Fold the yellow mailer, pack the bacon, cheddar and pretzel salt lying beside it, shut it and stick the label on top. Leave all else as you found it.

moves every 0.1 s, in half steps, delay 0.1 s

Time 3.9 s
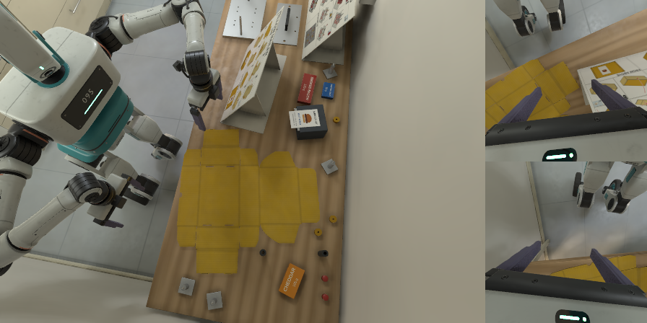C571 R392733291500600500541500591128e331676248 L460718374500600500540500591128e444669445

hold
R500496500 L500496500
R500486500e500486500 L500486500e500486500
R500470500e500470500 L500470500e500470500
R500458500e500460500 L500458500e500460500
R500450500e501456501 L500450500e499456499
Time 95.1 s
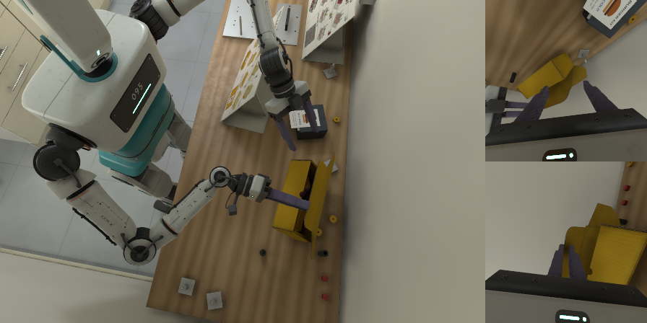C571 R538701285595507469493600502013e417702257 L539701338541577450577500564088e492631442

R499518499488500460500e484530525
R497518497488502460500e498522528
R500518497488502460500
R500518497491500468500
hold
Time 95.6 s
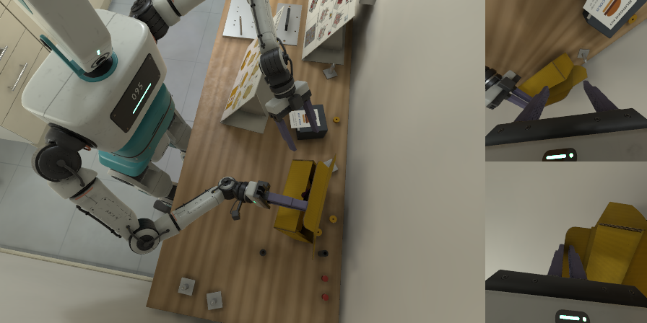C571 R538703285589465471533594489013e415709265 L539702338541577451577500564088e492631442

R499512499501500499500
hold
hold
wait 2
R500510497 L501504499
hold
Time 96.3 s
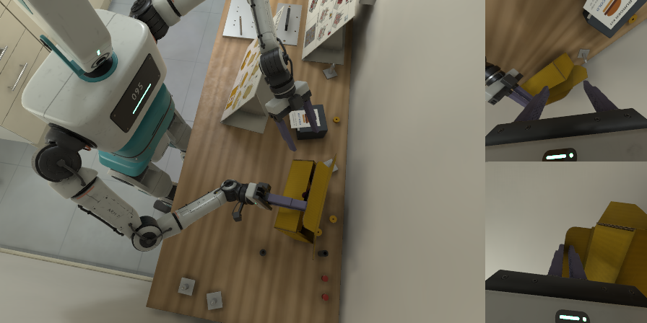C571 R537703285588461472537592488013e416710267 L539702338541577451577500564088e492631442

hold
hold
R499508496506500516500 L501496510
R497506497510500526500 L500490521
R493504498511500528500 L500486524
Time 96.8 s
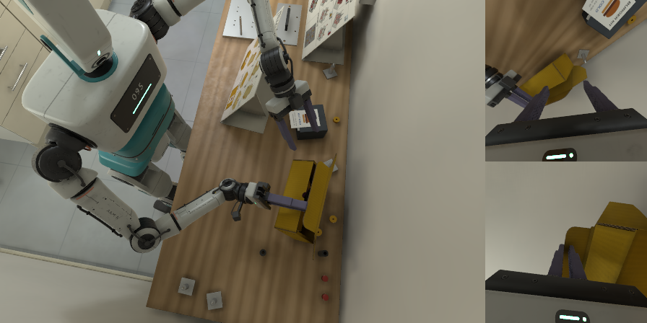C571 R537703285590468471530595490012e415710266 L539701340541577451577500564088e491631442

R492504499510502529500 L501486523
R487504501511502530500 L501488523
R479504503511500530500 L500488521
R473504505511500530500 L501492513
R468504507510500526500
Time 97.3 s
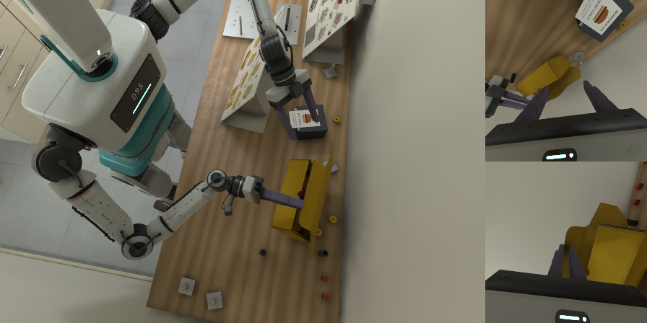C571 R533702286595495469504600498012e411709261 L539697346541576450577500564088e488631449

R464506508509500522500 L500502500
R458508510507500520500e492492485
R458510510507502517500e492494488
R458510510506502513500
R461514510505500512500
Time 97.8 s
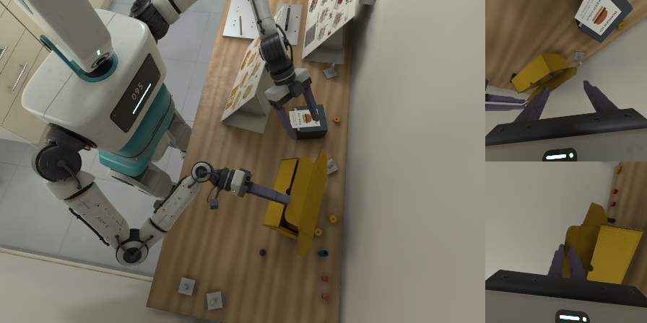C571 R523702290594514469487599504012e409707257 L539697346541577450577500564088e488631449

R461514510504500510500
R461514510505502509500
R464514508504502507500
R479510503
hold
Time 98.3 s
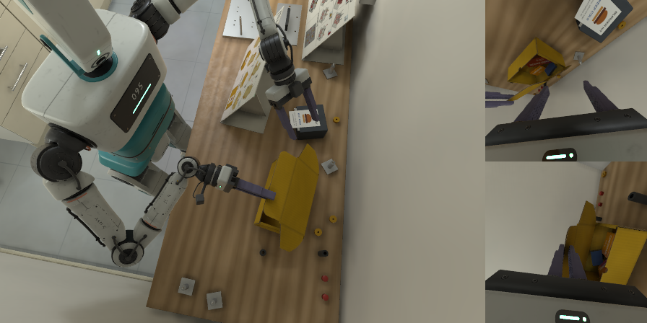C571 R512705293593521470480598506012e405708256 L539698346541577450577500564088e488631449

hold
R501502499501500501500
hold
hold
R506500498505500517500
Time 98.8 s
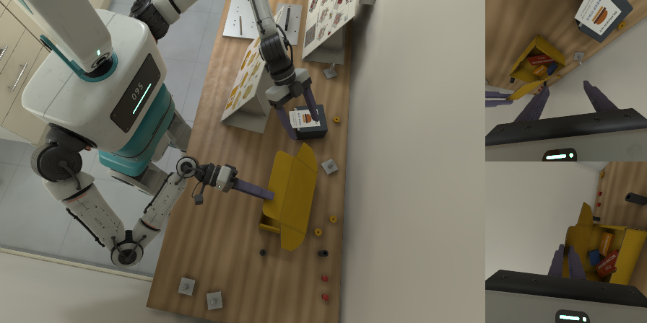C571 R512705293593522470479597507012e404708256 L539698346541577451577500564088e488631449

R509500498511498533500
R509498498512496538500
R509500498511494536500
R522500494509496535500
R535500491511498533500 L495504497
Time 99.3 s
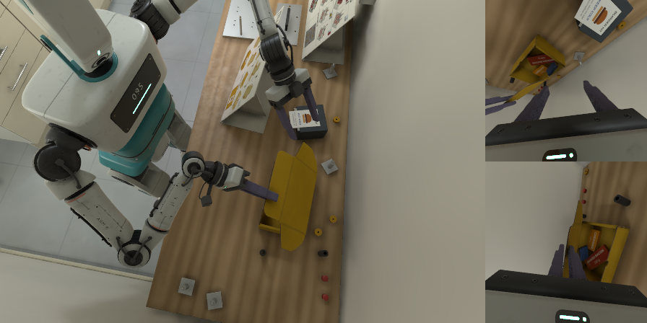C571 R515705292583551476451586514012e413702255 L539698346541577451577500564088e488631449

R542498490509500532500 L466522480501500501500
R545496487508500527500 L434540459504500502500
R545492487508500527500 L424548450504500502500e520496447
R545488487508500527500 L425552449503500503500e521498439
R543486488508500527500 L445560450504500504500e524514433
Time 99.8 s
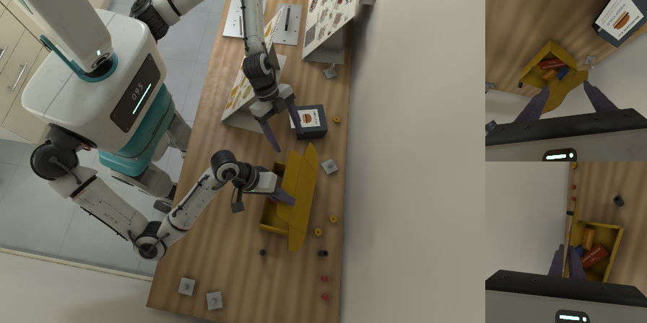C571 R527704289564575482428567520012e429692260 L525706337540578453577500564088e491630442

R537486491507500526500 L469568447504500504500e526526426
R522490494505500514500 L493576444505500506500
L512584444505500506500
L520586445505500503500
R501500499499500499500 L526582445505500503500
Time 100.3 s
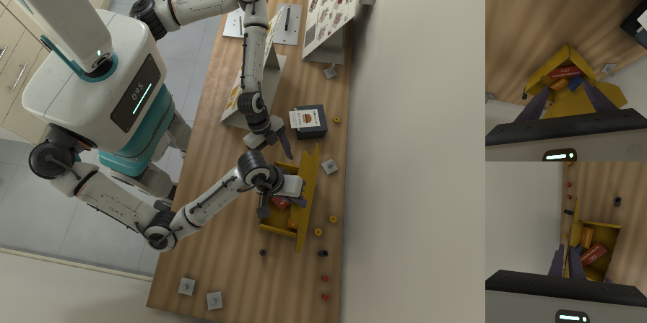C571 R533702287552584486419554523012e440681266 L521727322536583457576500565088e498638422

L531570448503500503500e503546431
R500500500 L537560451501500501500e498540438
L540552454501500501500e495542443
L541546459e492540449
L527528476
